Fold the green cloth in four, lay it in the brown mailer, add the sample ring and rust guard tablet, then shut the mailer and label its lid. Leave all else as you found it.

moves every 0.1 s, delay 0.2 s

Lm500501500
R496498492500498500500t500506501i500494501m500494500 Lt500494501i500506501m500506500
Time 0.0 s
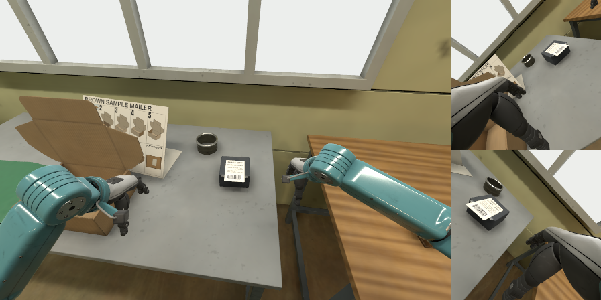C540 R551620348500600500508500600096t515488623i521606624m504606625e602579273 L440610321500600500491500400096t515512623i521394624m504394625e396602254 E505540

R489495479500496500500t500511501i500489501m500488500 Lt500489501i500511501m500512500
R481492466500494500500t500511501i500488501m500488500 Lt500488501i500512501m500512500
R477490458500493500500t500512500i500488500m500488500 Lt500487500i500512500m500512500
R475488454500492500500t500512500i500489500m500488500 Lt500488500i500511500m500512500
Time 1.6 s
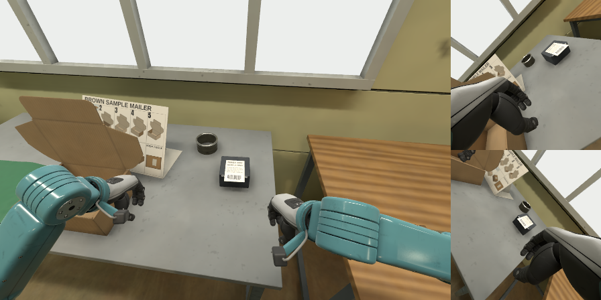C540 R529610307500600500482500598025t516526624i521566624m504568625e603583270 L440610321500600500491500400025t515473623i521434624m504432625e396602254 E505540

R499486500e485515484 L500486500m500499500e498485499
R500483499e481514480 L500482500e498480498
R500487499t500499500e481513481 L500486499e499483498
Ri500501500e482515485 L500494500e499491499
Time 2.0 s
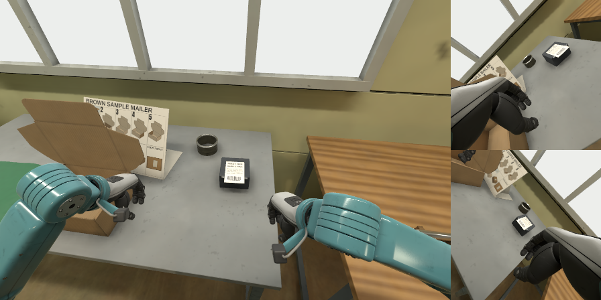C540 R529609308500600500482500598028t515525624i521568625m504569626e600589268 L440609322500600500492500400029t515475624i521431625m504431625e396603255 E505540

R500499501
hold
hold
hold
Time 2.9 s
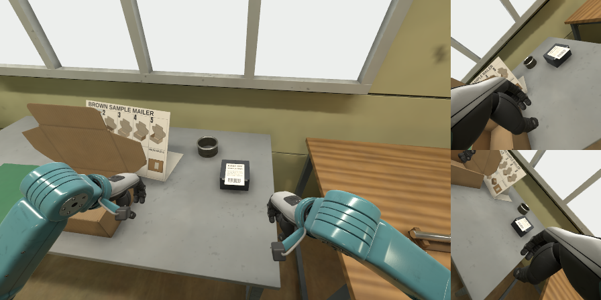C540 R529610309500600500482500598029t515525624i521569625m504569626e594597263 L440610323500600500491500400029t515475624i521431625m504431625e395602255 E505540

B502524499
B502529499
B502534499
B502539499
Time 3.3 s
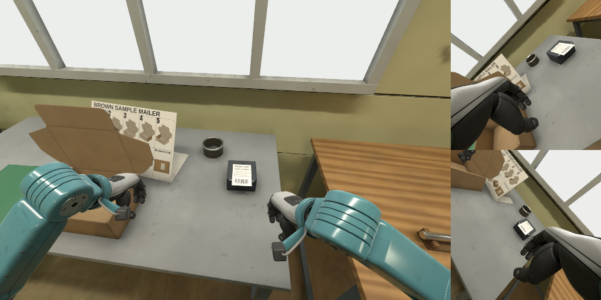C540 R529610309500600500482500598029t515525624i521569625m504569626e595597262 L440610323500600500492500400029t515475624i521431625m504431625e396602255 E505540

B503544498
B503548498
B503552498
R499500500 B503555498
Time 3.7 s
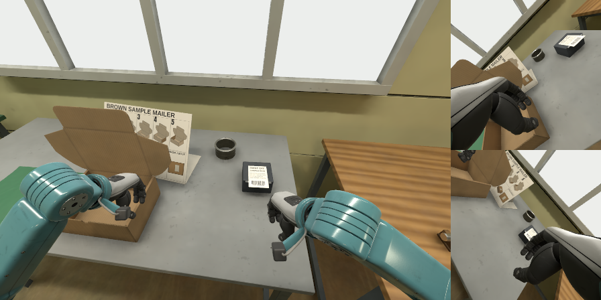C540 R529610309500600500482500598029t515525624i521569625m504569626e596597262 L440610323500600500492500400029t515475624i521431625m504431625e398602255 E505540

B504558498
B504562498
B504565497
B504568497
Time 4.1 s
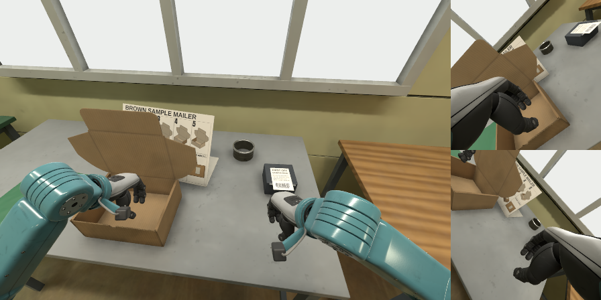C540 R529610309500600500482500598029t515525624i521569625m504569626e597597262 L440610323500600500492500400029t515475624i521431625m504431625e399602255 E505540

B504569497
B504571498
B504572497
B505573497
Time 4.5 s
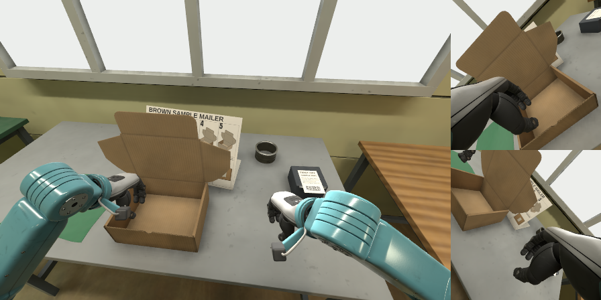C540 R529610309500600500482500598029t515525624i521569625m504569626e598597262 L440610323500600500491500400029t515475624i521431625m504431625e399602255 E505540

B505574497
B505574497
B504574497
B504573498
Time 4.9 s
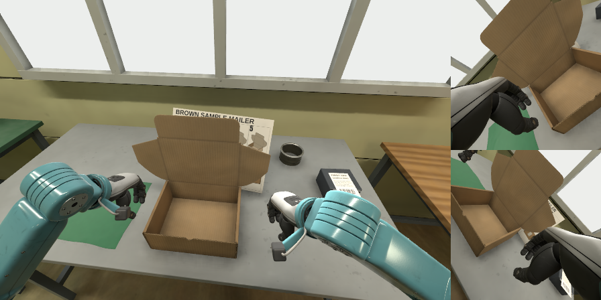C540 R529610309500600500482500598029t515525624i521569625m504569626e598597262 L440610323500600500491500400029t515475624i521431625m504431625e399602255 E505540

B504572498
B505570497
B505568497
B504566497
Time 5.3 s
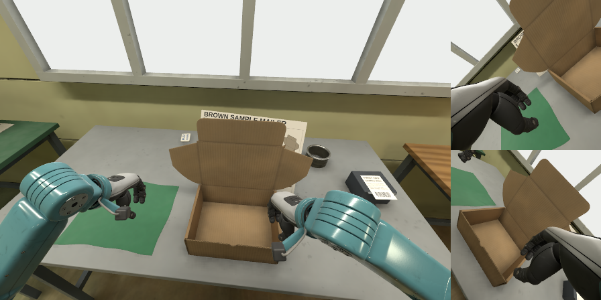C540 R529610309500600500482500598029t515525624i521569625m504569626e598597262 L440610323500600500491500400029t515475624i521431625m504431625e399602255 E505540

B503563498
B503560498
B504557498
B504554498
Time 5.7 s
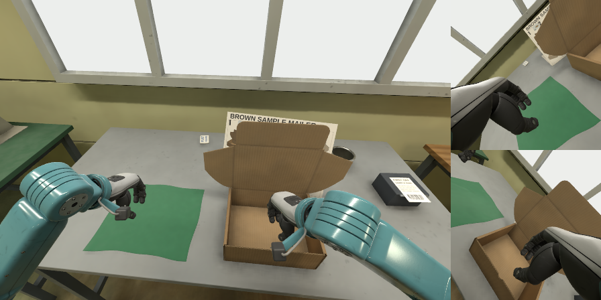C540 R529610309500600500482500598029t515525624i521569625m504569626e597597262 L440610323500600500491500400029t515475624i521431625m504431625e399602255 E505540

B503550498
B502545498
B502541498
B502536499
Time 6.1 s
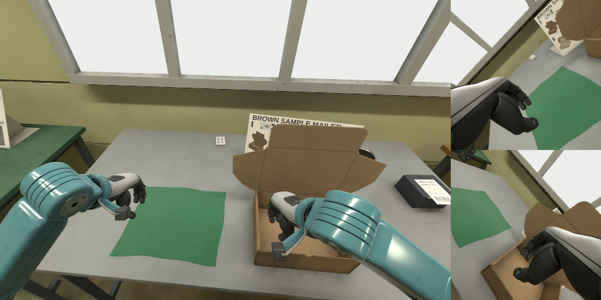C540 R529610309500600500482500598029t515525624i521569625m504569626e597597262 L440610323500600500491500400029t515475624i521431625m504431625e398602255 E505540

B502531499
B502526499
B502521499
B501516499
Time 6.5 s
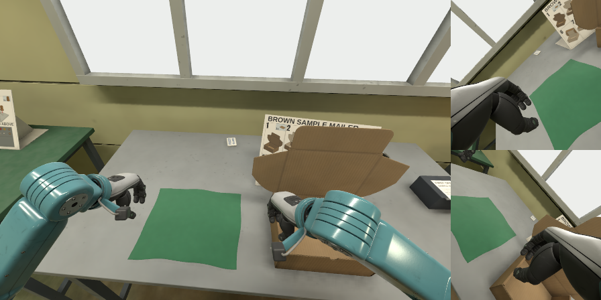C540 R529610309500600500482500598029t515525624i521569625m504569626e596597262 L440610323500600500491500400029t515475624i521431625m504431625e397602255 E505540

B500511500
hold
hold
hold
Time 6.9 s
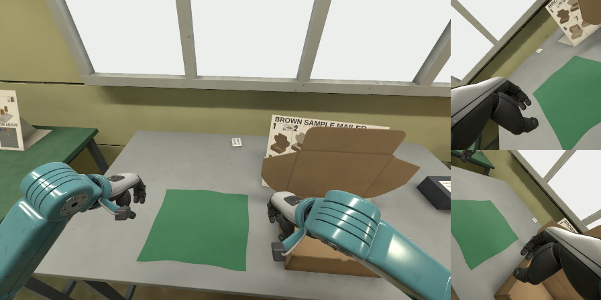C540 R529610309500600500482500598029t515525624i521569625m504569626e594597262 L440610323500600500491500400029t515475624i521431625m504431625e396602256 E505540

hold
hold
hold
hold
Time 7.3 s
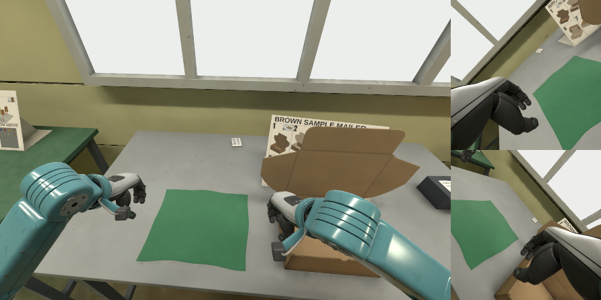C540 R529610309500600500482500598029t515525624i521569625m504569626e594597262 L440610323500600500491500400029t515475624i521431625m504431625e395602255 E505540

hold
E495509
E486524
E480535
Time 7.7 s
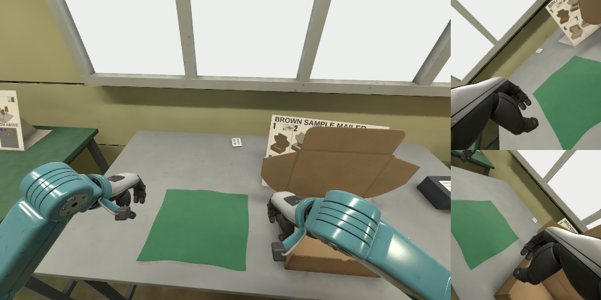C540 R529610309500600500482500598029t515525624i521569625m504569626e594597263 L440610323500600500492500400029t515475624i521431625m504431625e395602255 E505540

E483531
hold
hold
hold
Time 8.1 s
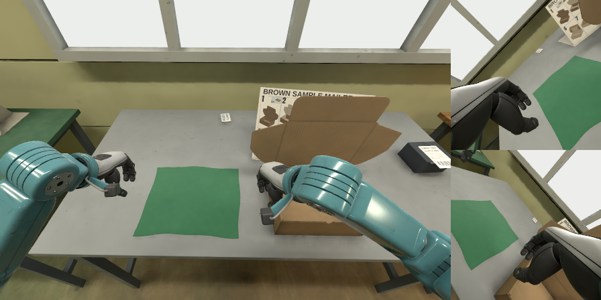C547 R523608312500600500476500597029t515525624i521569625m504569626e591594270 L434607320500600500499500400029t515475624i521431625m504431625e394599250 E501547

hold
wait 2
R495511507500502500500 L499514507
R489522515500504500500 L499528515
R484532521500506500500 L499540522500501500500
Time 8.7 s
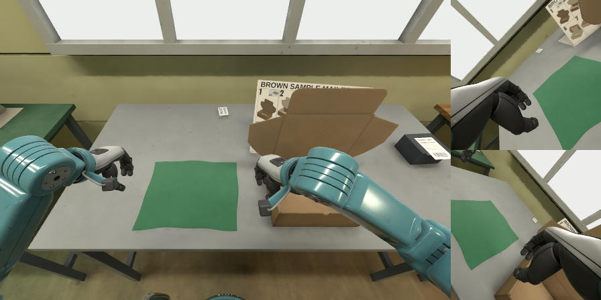C548 R523607313500600500475500597029t515525624i521569625m504569626e591594271 L433607319500600500499500400029t515475624i521431625m504431625e394599249 E500548

R482535525500507500500 L498545525
R482538526500508500500 L498548526
R482538526501508500500 L498548526501501500500
R482539526501508500500 L498548526
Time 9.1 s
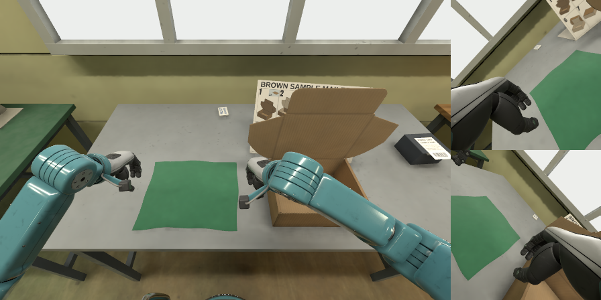C548 R517619320500600500482500598029t515525624i521569625m504569626e585598271 L432621327500600499499499400029t515475624i521431625m504431625e396601247 E500548

R481539526501508501500 L498547525
R481539526500507501500e473503505 L499539521
R482537525500507500500e472501507 L500528515501501500500
R485530521501506500500 L499514508
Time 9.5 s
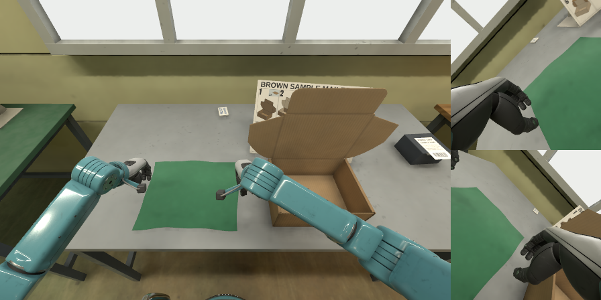C548 R509635331500600500494500600029t515525624i521569625m504569626e574601272 L432641338500600499498499400029t515475624i521431625m504431625e401604248 E500548

R489522515501505500500 L500505503
R494511508
hold
hold
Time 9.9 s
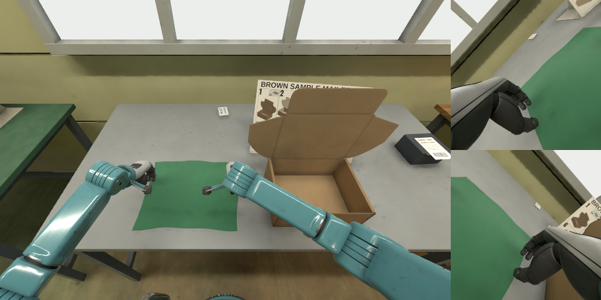C548 R503648340501600499502501600029t515525624i521569625m504569626e564601274 L431649342500600500497500400029t515475624i521431625m504431625e404605250 E500548

hold
hold
R499511501 L497511499
R499521501 L495521499500499500500
R499523500 L496523499
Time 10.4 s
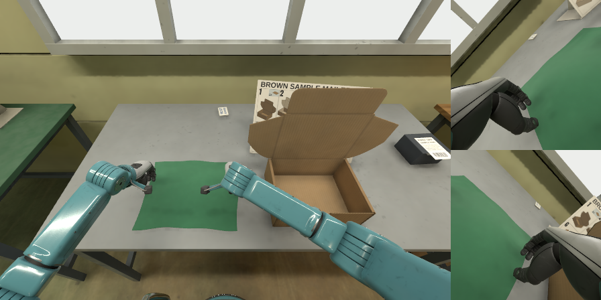C548 R503648341500600500503500600029t515525624i521569625m504569626e563601274 L431649342500600500497500400029t515475624i521431625m504431625e404605250 E500548

R499517500 L499517499
R499512500 L500512499
R500508500 L500508500
R500504500
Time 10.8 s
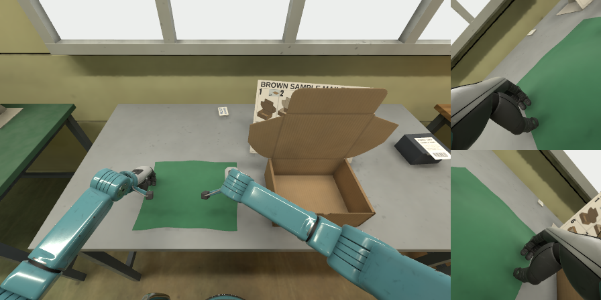C548 R502656341501600500503500600029t515525624i521569625m504569626e561602273 L430657342500600500498500400029t515475624i521431625m504431625e405606249 E500548

hold
L500501500
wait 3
R500502500 L500502500
R500503500
Rm500501500 L500503500
hold
Rt501500500 Li500499500
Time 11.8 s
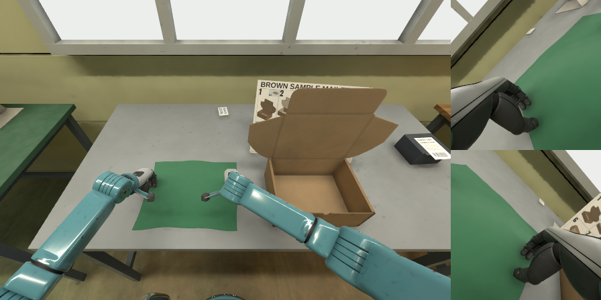C548 R502658341500600500503500600029t515525624i521569625m504569625e560603273 L430659342500600501498501400029t515475624i521432625m504431625e406606249 E500548

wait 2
R501503500t500505500i500495500m500495500 Lt500495500i500504500m500504500
R501504500 L500504500
Ri500495500m500495500 Li500504500m500504500
R500505500t500504500i500495500m500495500 L500505500t500496500i500505500m500504500
Rt500504500i500495500m500495500 Lt500496500m500504500
Ri500495500m500495500 Lt501496500i500505500m500504500
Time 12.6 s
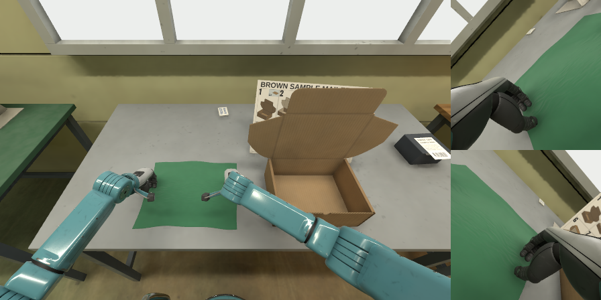C548 R502659341500600500503500600021t515528624i521564625m504564625e560603273 L430659342500600501498501400022t515472624i521435625m504435625e406606249 E500548

Rt501504500i500495500m500495500 Lt501495500i500505500m500504500
R501505500500500500500t501504500i500495500m500495500 Lt501495500i500505500m500505500
Rt501504500i500495500m500495500 Lt501495500i500505500
Rt500504500i500495500m500495500 Lt500494500i500505500m500505500
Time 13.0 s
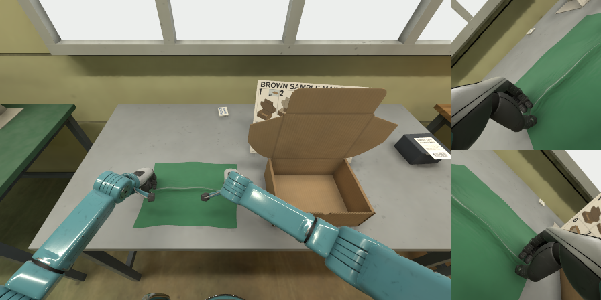C548 R502659341500600500503500600011t515532624i521558625m504558625e560603273 L430659342500600501498501400014t514469625i521440625m504439625e406606249 E500548

Rt500504500i500495500m500495500 Lt500494500i500505500m500505500
Rt500504500i500495500m500495500 Lt500494500i500506500
Rt500505500i500495499m500495500 Lt501493499i500506499m500505500
Rt500502499i500498499m500499499 Lt501492499i500506498m500505500
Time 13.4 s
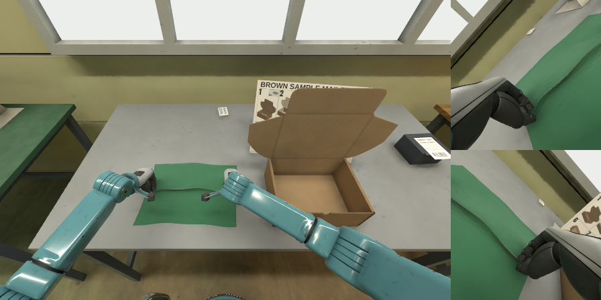C548 R502658341500600500503500600001t515536624i521552626m504552625e560603273 L430658342500600501498501400004t514465625i521446626m504445625e406606249 E500548

Rt501515495i499490496m500495497 L499505499t501493499m500505500
Rt503527488i498482492m501491495 Lt501490497i499505498m500502498
Rt504535483i497476488m501488494 Lt502478491i498514494m500506496
Lt504466484i497522490m501510494
